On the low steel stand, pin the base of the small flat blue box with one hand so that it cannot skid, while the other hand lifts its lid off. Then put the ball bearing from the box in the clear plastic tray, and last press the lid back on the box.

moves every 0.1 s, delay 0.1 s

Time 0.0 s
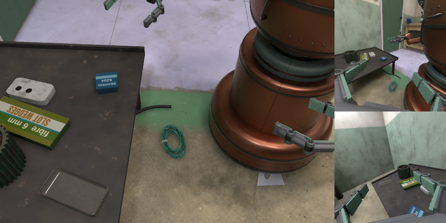C552 R465635451446516417416496554138e582606533 L566630353434524571575523562138e680632359

hold
R500502500 L500502500e502500497
R500507500e500505498 L500508500e507501492
R500515500e500511496 L500516500e511505488
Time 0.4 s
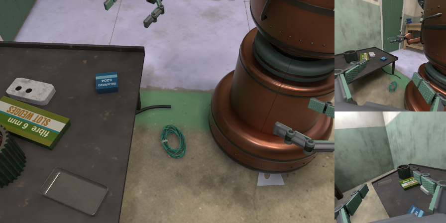C552 R465635451446516417416496554138e582606533 L566630353434524571575523562138e680632359

R500523500501500500500e501516493 L500524500501500500500e513511486
R500530500e501521489 L500531500e513516486
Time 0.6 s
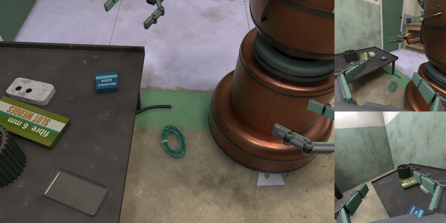C552 R465637451446516417416496554138e582607533 L566633353434524571575523562138e682632358

R500533500e502524487 L500534500e511519486
R500531500e502523488 L500531499e510521487
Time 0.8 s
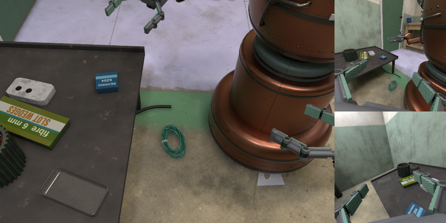C552 R465642451446516417416495554138e582610531 L566637353434524571575522562138e684635355

R500530500e501523488 L500530500e508522488
R500528500e501521489 L500528500e508522489
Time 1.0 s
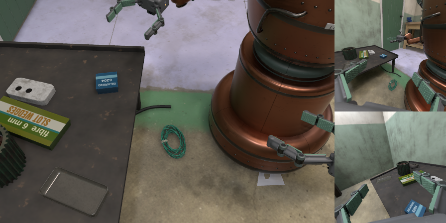C552 R465648451446517417416495554138e582615529 L566643353434524571575522563138e686638353

R500528500e501521489 L500527500e507522489
R500526500e501521489 L501526500e507522489
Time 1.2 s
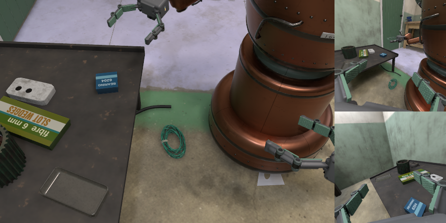C552 R465653451446517417416495554138e582618527 L566648353434524571575522562138e687642351

R500527500e501521488 L501526500e507522489
R500527500e501521488 L500527500e507521489
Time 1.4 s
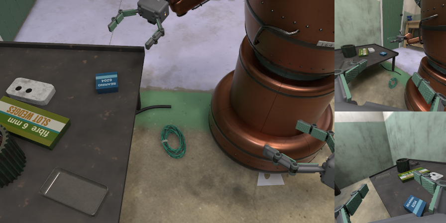C552 R465658451446517417416495554138e582623525 L566654353434524571575522562138e689647348

R500527500e501521488 L500526501e506520488
R500526500e501520488 L500526500e507519487
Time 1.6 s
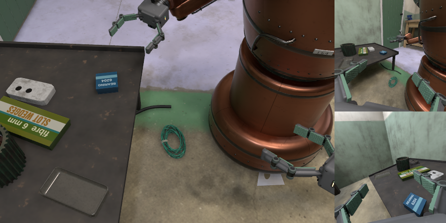C552 R465663451446517417416495554138e583627523 L566658353434524571575522562138e690651347

R500524500e501520489 L500523500e507518486
R500519500499500500500e501517490 L500518500e508516484
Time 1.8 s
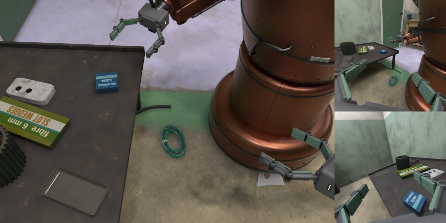C552 R465667451446517417416495554138e583630521 L566663353434524571575522562138e691654344

R500511500e501512493 L500510501499500500500e507507486
Le505501490
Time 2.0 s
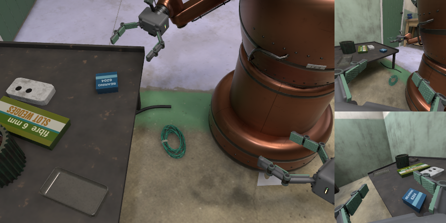C552 R465670451446516417416495554138e583632520 L566665353434524571575522562138e692655343

hold
hold
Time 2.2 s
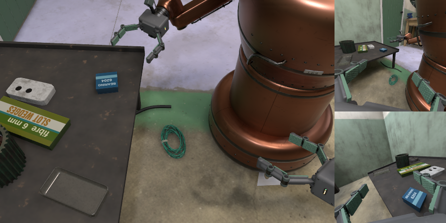C552 R465671451446516417416496554138e583633519 L566666353434524571575523562138e693656341

hold
hold
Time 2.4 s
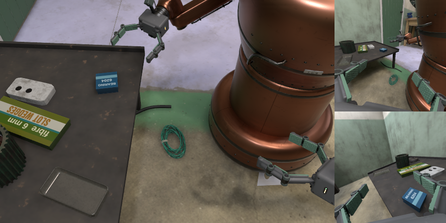C552 R465671451446516417416496554138e583633519 L566666353434525571575523562138e693655340

R500501501500500500460 L500501500500500501460
R497504503503498499460 L496501503496501504460
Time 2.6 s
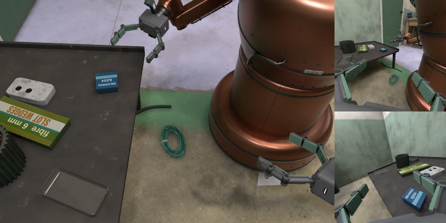C552 R465671451446516417416496554138e583633519 L566666353434524571575523562138e693655340

R493507505506495498460 L492501507491502509460
R487513509511492497460 L485501513482504516464
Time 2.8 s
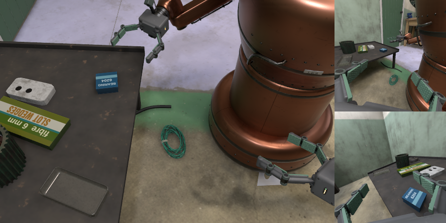C552 R465672451447517417415495553130e581632521 L566666353433524571575526561127e692656341

R482517512515489496462 L481502517474506524500
R479520514518487496500 L475502522465508531500
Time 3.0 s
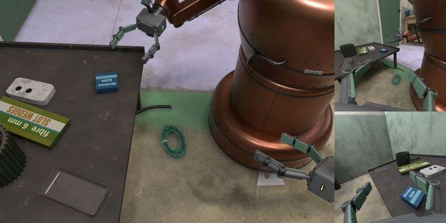C552 R463674453451523416413494549113e574629527 L563666355433525570573539556110e690659343

R478521515519486495500 L471503525459510537500
R478521515519486495500 L467502529455512539500
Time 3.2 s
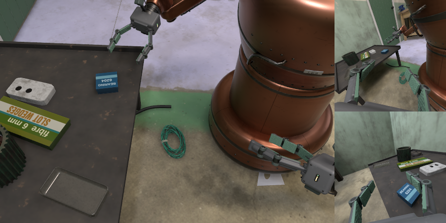C552 R459677455459533415409491541095e563625533 L559667359431527568566562542095e687662345

R478521515519486495500 L465503531453513539500
R478521515519486495500 L463502532452513539500
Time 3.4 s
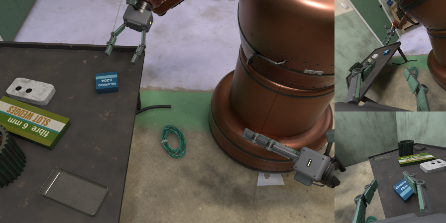C552 R455681457467543416406490532088e552619538 L553668364430528565551584519095e683666348

R479521515519486495500 L463503532451513538500
R479521515519486495500 L462503532450514537500
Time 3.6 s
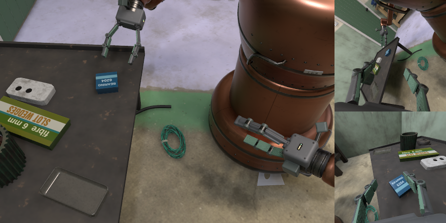C552 R453683459473550418404490525088e547617540 L549668368429530564537593498095e681668349

R478521516519486495500 L463504533450514536500e470517511
R478521516519486495500 L463504533449515535500e468515509
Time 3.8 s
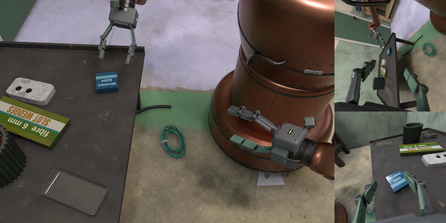C552 R448688462483562423401491514089e530609542 L541669375427532560509592462095e673672351

R478521516519486495500 L463505532449516534500e468513507
R478520515519486495500 L463506532448517532500
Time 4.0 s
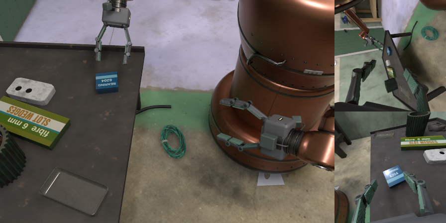C552 R444691465491570429400493505089e519604542 L535670380425534557488577437095e668675352

R479519515519486496500 L463507532448517531500
R482516513516489496500 L464508532448518530500
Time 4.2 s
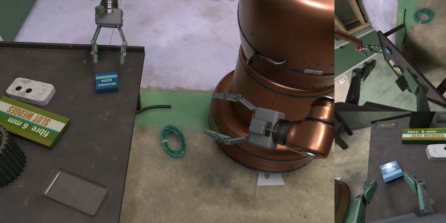C552 R441695467499577437400496496088e508600540 L528671385424537554468551420095e662676352

R486512510513491497500 L464509532448519530500
R492507506 L464510531447520529500
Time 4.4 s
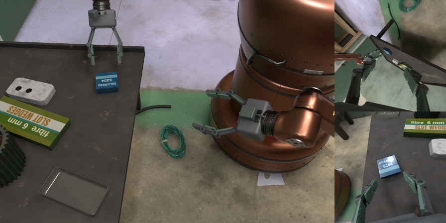C552 R438697469504582443401498490088e504598539 L524672389423538551457527414095e659676352

L464512532447521527500
L464513531447521526500
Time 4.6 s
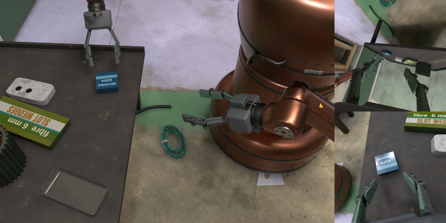C552 R437699470507585448401500486088e499596537 L517673395422540548445493417095e652677350

L464513531447522525500
R500499500 L465514531446523524500e449492488
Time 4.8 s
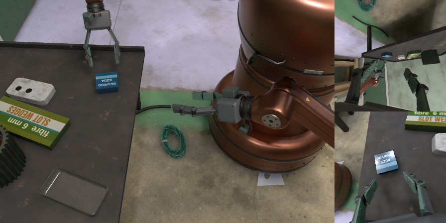C552 R436699471508585448401500486089e498596536 L510676401421543544439453436095e640676346

L465515531446524523500
L465516531446524522500
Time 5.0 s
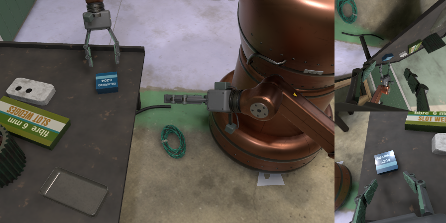C552 R436699471508585448401500486089e498596536 L504678406421545540440429463095e631674344

L465517530446525521500
L466517530446526519500
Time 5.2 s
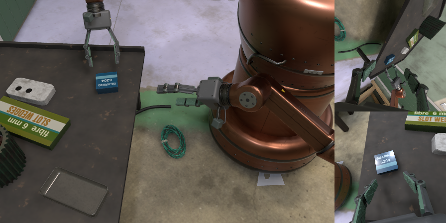C552 R436699471508585448401500486089e498596536 L499680410420547538445417488095e626673343

L466517530446527518500
L466518530447528517500
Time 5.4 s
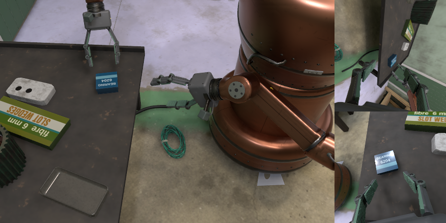C552 R436699471508585448401500486088e498596536 L492684417420550534459414531095e610666340

L466518530447528516500
L467517528447529515500
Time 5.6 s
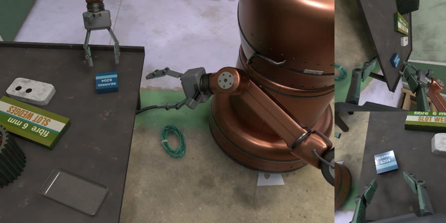C552 R436699471508585448401500486088e498596536 L486687422420552531475425561095e597659339

L470515526447530514500
L473513523451528512500
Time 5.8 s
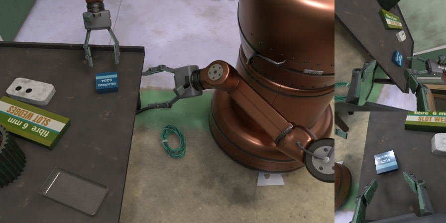C552 R436699471508585448401500486088e498596536 L482689426420553528488440579095e591655339

L477511520458525510500
L482509516468519507500
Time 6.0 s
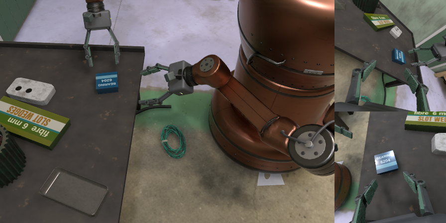C552 R436699471508585448401500486088e498596536 L476692431421555525510473596095e575642342

L487506511477514505500
L492504507487508502500
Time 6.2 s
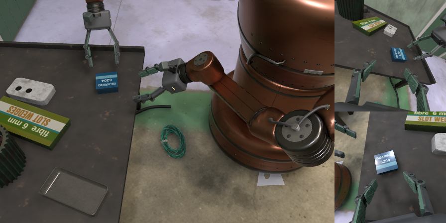C552 R436699471508585448401500486088e498596536 L473694433421556523522491597095e569636345

L496501503494504501500
hold
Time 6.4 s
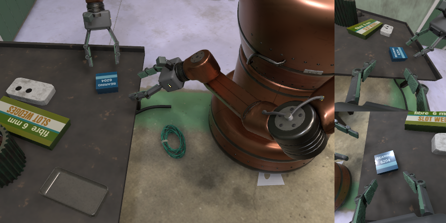C552 R436699471508585448401500486088e498596536 L472695434421557522526499596095e567634346

hold
R501505497500500500496
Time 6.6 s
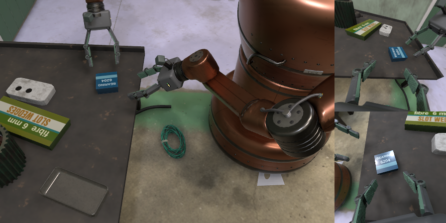C552 R436699471508585448401500486088e498596536 L471695435421557522527500596095e567634346

R503511493
R505517490501500500500
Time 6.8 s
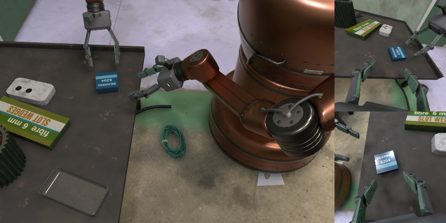C552 R437700470508585448401500486087e498597536 L471695435421557522527500596095e567634346

R505519489e493507496
R504517491
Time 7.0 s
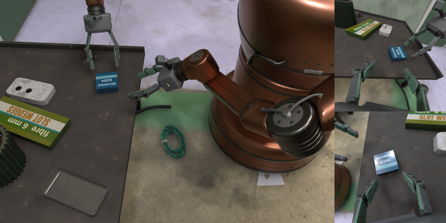C552 R437703469508585449401500486084e497599536 L471695435421557522527500596095e567634346

R502514494
R501511497
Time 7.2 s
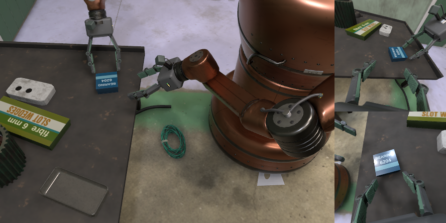C552 R438706467508586449401501486085e496600535 L471695435421557522527500596095e567634346

R501509498
R501506499
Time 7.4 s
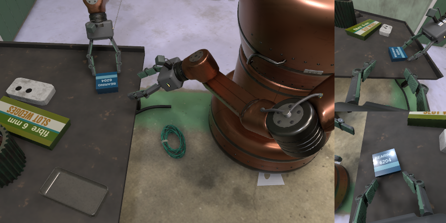C552 R438707467508586449401500486085e496600535 L471695435421557522527500596095e567634346

R501503499
hold
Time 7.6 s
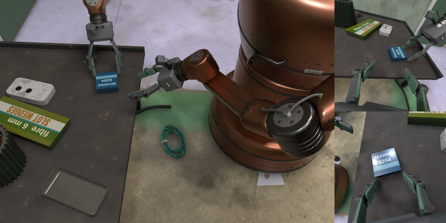C552 R438708466507586449401500486084e495601535 L471695435421557522527500596095e567634346

hold
R501501499500499500493
R502500499
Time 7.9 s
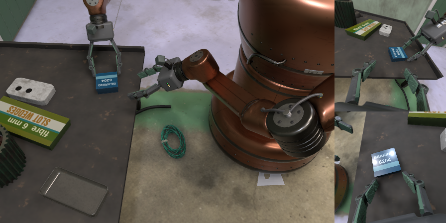C552 R438708466507586449401500486085e495601535 L471695435421557522527500596095e567634346

R502500498
R502501497500500500500
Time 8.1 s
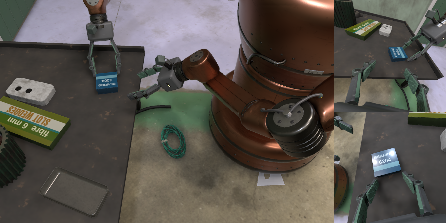C552 R438708466507586449401500485078e495601535 L471695435421557522527500596095e567634346

R502501496
R502501495
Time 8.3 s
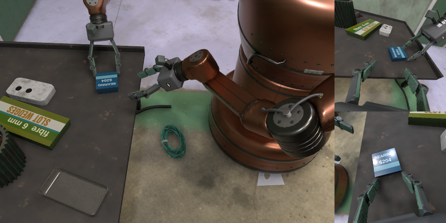C552 R438708466508586449401500485078e495601535 L471695435421557522527500596095e567634346

R501501495
hold
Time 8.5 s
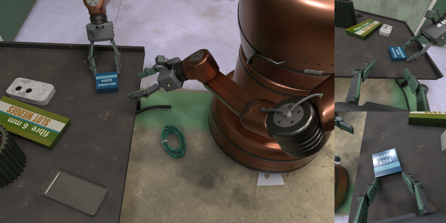C552 R438708465507586449401500485078e495601534 L471695435421557522527500596095e567634346

hold
hold
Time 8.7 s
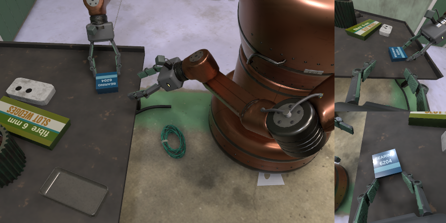C552 R438708465507586449401500486078e495601534 L471695434421557522527500596095e567634346

R501501498500500500495
hold
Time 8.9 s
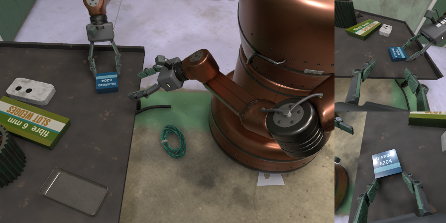C552 R438708465507586449401500486077e495601534 L471695434421557522527500596095e567634346

R501501499
hold
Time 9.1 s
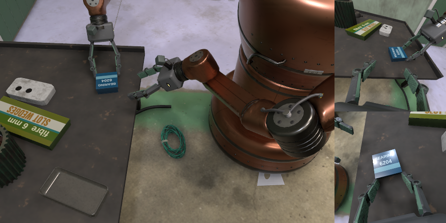C552 R438708465507586449401500486075e495601534 L471695434421557522527500596095e567634346

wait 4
R503500498500502500500
R506500496500505500500
R511500494499508500500
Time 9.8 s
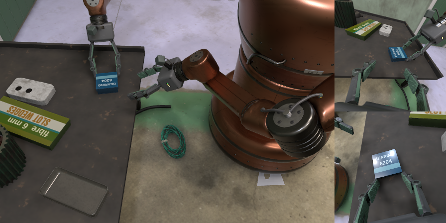C552 R439708465507586449401500487075e496600535 L471695434421557522527500596095e567634346

R515500492499511500500
R517500491500513500500
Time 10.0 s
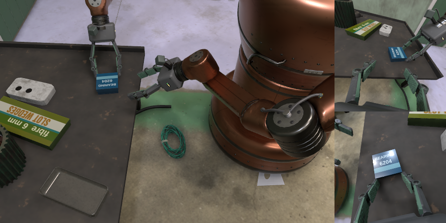C552 R440708464505586449401500490075e496600535 L471695435421557522527500596095e567634346

R518500490500514500500
R519500490500515500500
